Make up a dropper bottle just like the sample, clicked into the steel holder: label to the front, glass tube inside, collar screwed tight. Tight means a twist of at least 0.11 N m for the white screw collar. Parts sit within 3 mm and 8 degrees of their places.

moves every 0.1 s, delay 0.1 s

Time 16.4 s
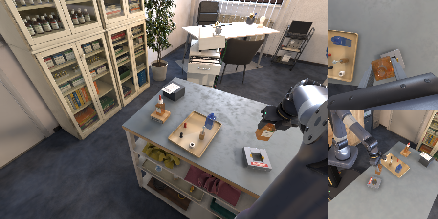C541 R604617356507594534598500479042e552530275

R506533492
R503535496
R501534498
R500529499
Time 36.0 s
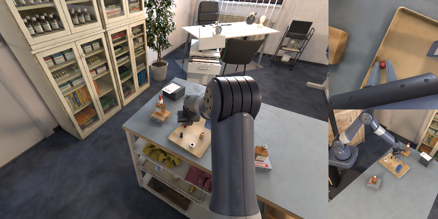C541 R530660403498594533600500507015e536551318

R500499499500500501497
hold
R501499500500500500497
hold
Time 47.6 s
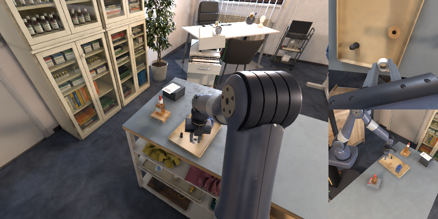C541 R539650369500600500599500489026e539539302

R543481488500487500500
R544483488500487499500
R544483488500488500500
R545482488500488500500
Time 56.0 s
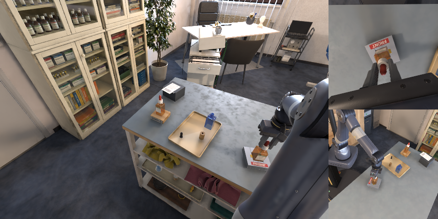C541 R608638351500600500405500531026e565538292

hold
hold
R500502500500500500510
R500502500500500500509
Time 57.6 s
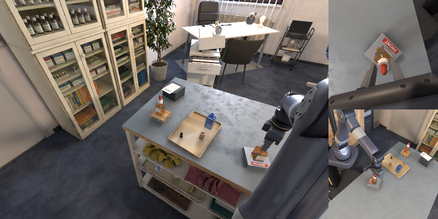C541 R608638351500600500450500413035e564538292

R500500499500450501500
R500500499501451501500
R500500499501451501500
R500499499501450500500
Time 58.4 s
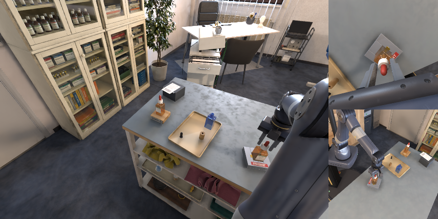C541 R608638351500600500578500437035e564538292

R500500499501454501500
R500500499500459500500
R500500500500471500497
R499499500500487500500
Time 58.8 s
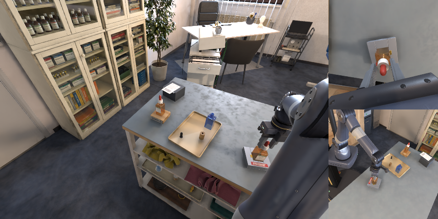C541 R608638351500600500600500502035e564538292

R500499499500497500497
hold
R500500499500501500497
hold
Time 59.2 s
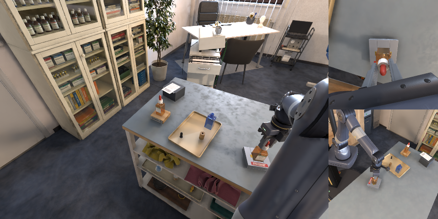C541 R608638351500600500599500514029e564538292

R500500500500500500497
hold
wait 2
R500500500500511500500
R500501500500531500500
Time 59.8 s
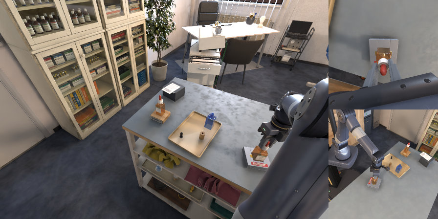C541 R608638351500600500599500514026e564538292

R500502500500546499500
R500502500500550499500
R500502500500551499500
R500502500500551500500
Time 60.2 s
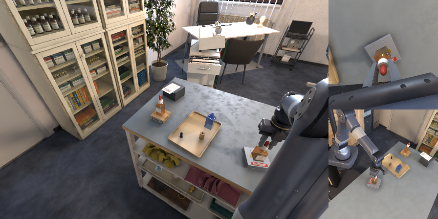C541 R608638351500600500590500456026e564538292

R500502500499551500500
R500502500499550500500
R499502500500550499500
R499502500500551499500
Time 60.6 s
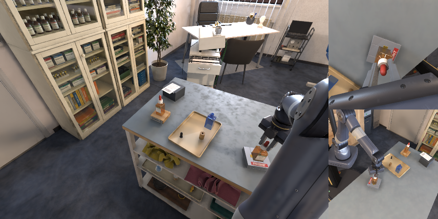C541 R608638351500600500536500407026e565538292

R499502500500550499500
R499502500499550500500
R499502501499550500500
R499502501500550499500
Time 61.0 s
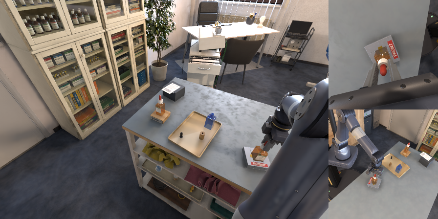C541 R608638351500600500462500408026e565538292

R500502501500551499500
R500501501500551500500
R500501501500550500500
R500501501500550499500
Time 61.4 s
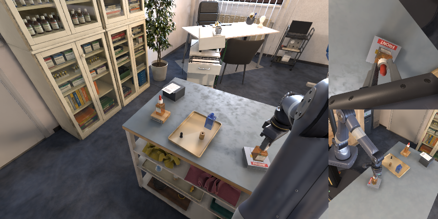C541 R608638351500600500409500459026e565538292

R500501501500547499500
R500501501500541499500
R500501501500529500500
R500501501500514500500
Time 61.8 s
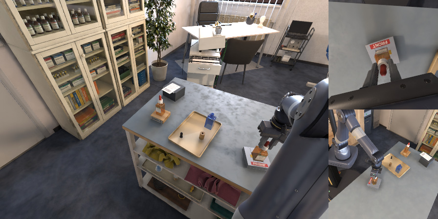C541 R608638351500600500404500526026e565538292

hold
hold
R500501501500500500509
hold
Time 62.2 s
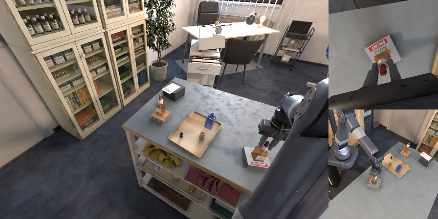C541 R608638351500600500408500538026e565538292

hold
R500500500
R500500499501496500500
R500500499501479500500
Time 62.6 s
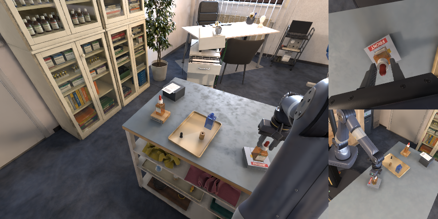C541 R608639351499600500407500538035e565538292

R500501499500460500500
R500502499500451500500
R500503499501450501500
R500503499501451501500
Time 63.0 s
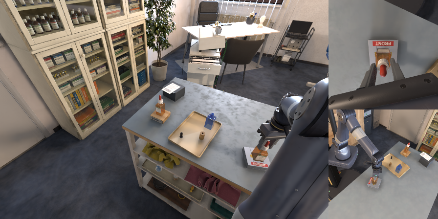C541 R608639351500600500402500480035e565538292

R500504500501450500500
R499504500500449500500
R499503499500450501500
R500501499501451501500
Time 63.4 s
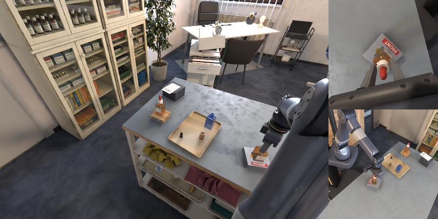C541 R608641351500600500442500418035e565538293

R501500499501450501500
R500500500500450500500
R500500500500450500500
R500500500501450501500
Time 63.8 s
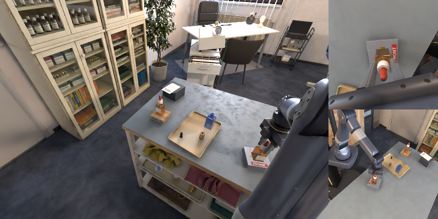C541 R608642351500600500514500401035e565538293

R500499499501450501500
R500499499500450500500
R499499499500450500500
R499500500500450501500
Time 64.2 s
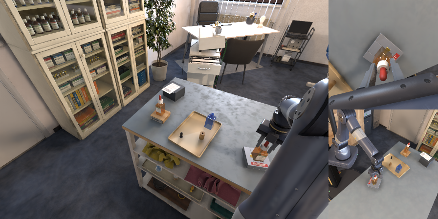C541 R608641351500600500578500438035e565538293

R500500500501451501500
R500500500501456501500
R500499499500464500497
R500499499500479500500
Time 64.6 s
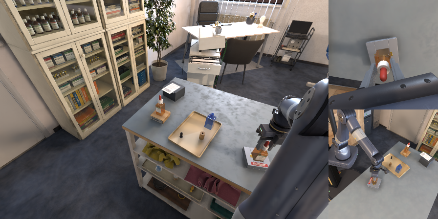C541 R608642351500600500600500507032e565538293

R500500499500493500497
hold
R500500500500500500497
hold
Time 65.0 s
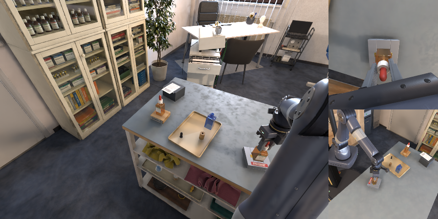C541 R608642351500600500599500514026e565538293

R500499500500500500497
hold
R500499500500504500500
R500500500500522500500
R500501500500540499500
R500501500500549499500
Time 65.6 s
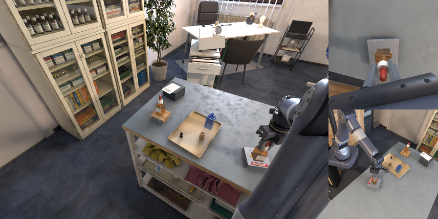C541 R608642351500600500600500500026e565538293

R500501500500551500500
R500501500500551500500
R500501500499550499500
R500501500499551499500
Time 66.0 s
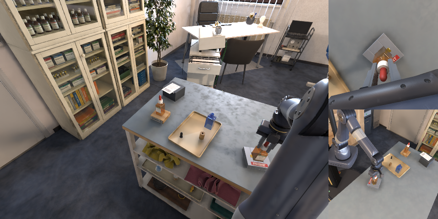C541 R608642351500600500574500432026e566538293

R500501500500551500500
R500501500500551500500
R500501500499551499500
R500501500499551499500
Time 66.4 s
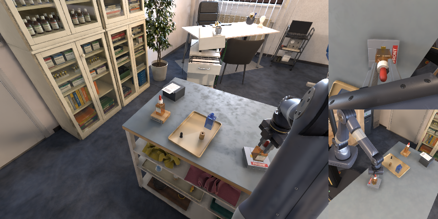C541 R608642351500600500506500400026e566539293

R500501500499550499500
R500501500500550499500
R500501500500551499500
R500501500499551500500
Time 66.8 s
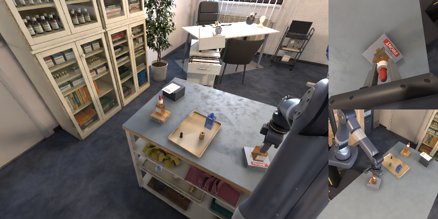C541 R608642351500600500436500424026e565538293

R500501500499549500500
R500501500499541500500
R500500500500532500500
R500500500500525500500
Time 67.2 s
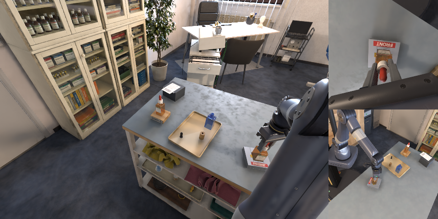C541 R608642351500600500401500484026e566539293

R500500500500520500500
R500500499499518500500
R500500499499516500500
R500500499500510500500
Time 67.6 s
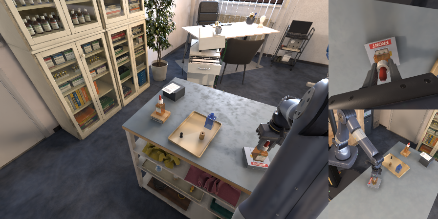C541 R608642351500600500401500516027e566539293

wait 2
R500499500
R500498500500499500500
R500497500
hold
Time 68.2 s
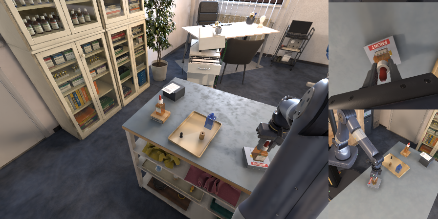C541 R608642351500600500403500524027e565539293

hold
hold
R500499500
R500501500
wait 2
R500501500500500500523
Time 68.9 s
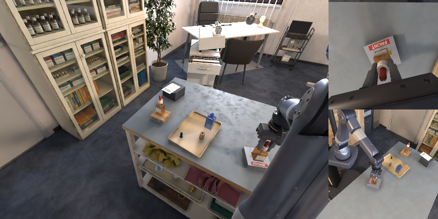C541 R608642351500600500403500524027e566539294

hold
hold
hold
hold
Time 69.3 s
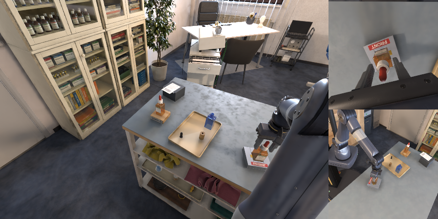C541 R608642351500600500403500524050e566539294

hold
R499495499
R500487499
R500477499
R500467499
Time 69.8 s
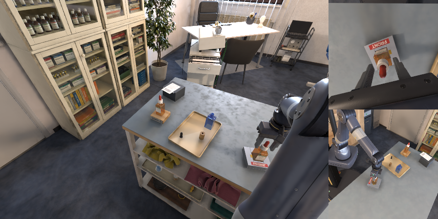C541 R608637351500600500403500524050e564537291

R499460498
R497457496501500500500
R493460491503500498500
R489464484508500494500
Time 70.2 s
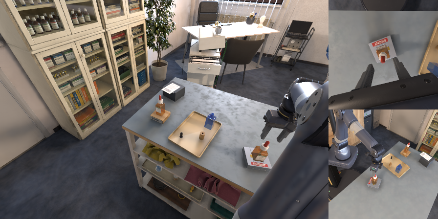C541 R607622350501600501403500524050e560534286

R485468479511500492500
R484472478511500492500
R487477481509500494500
R491484487506500496500
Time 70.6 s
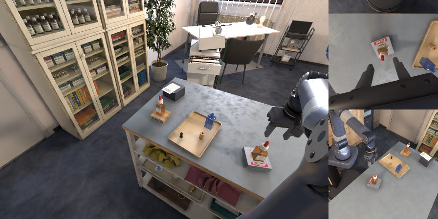C541 R601608341512598517403508525050e548528268

R495491492503500497500
R497496497
hold
hold
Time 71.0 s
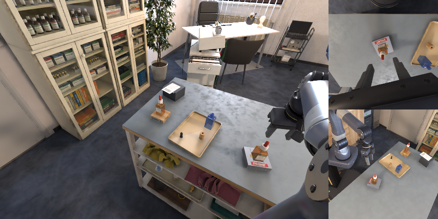C541 R599605338516597521404510525050e542528260

hold
hold
hold
hold
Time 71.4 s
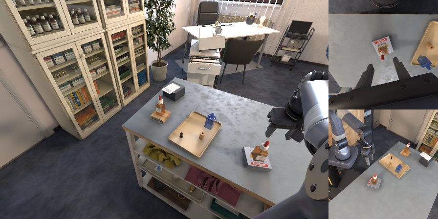C541 R599605338515597521404510525050e542528260

hold
hold
hold
hold
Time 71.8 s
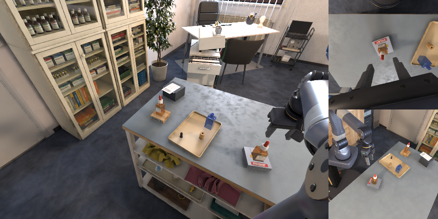C541 R599605338515597521404510525050e542528260

done
